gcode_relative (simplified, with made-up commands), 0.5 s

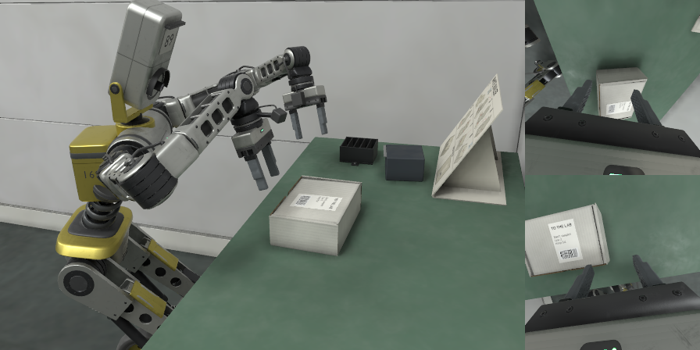R 393 -284 191, 30 -10 -95, -33 -94 0, 70. L 515 37 185, 16 -32 -93, 82 -48 31, 70. Base. Camera 402 -1390 661, -2 92 -39, 100 0 -4

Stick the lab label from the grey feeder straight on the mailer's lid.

M2
